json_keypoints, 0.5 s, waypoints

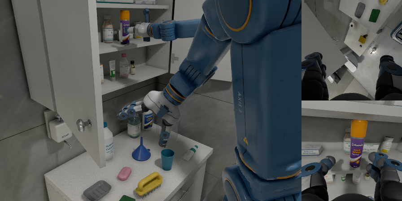R 751 -258 1596, 99 -12 -7, -12 -99 0, 67, tips 0 -46 116, 15 44 117, -15 44 117. L 354 124 1389, 50 31 -81, -69 -42 -59, 115, tips 0 72 116, 15 -71 117, -15 -71 117. Camera 6 542 1704, 57 -72 -40, -78 -63 3
{"right": {"points": [632.2, -244.1, 1604.7, 756.2, -214.8, 1596.0, 746.0, -301.4, 1596.0], "thumb": [0.0, -46.1, 116.4], "index": [15.3, 43.6, 117.4], "middle": [-15.3, 43.6, 117.5]}, "left": {"points": [294.0, 86.8, 1485.9, 307.7, 95.6, 1349.3, 400.5, 152.3, 1428.6], "thumb": [0.0, 71.8, 115.6], "index": [15.2, -70.6, 117.3], "middle": [-15.2, -70.5, 117.4]}}

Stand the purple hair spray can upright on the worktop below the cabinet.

{"right": {"points": [655.1, -258.8, 1603.8, 779.2, -233.3, 1595.6, 768.2, -316.0, 1595.4], "thumb": [0.0, -43.9, 115.6], "index": [15.3, 42.5, 117.1], "middle": [-15.3, 42.5, 117.1]}, "left": {"points": [293.7, 86.9, 1485.9, 307.4, 95.7, 1349.3, 400.3, 152.4, 1428.6], "thumb": [0.0, 72.0, 115.6], "middle": [-14.9, -70.6, 117.3]}}
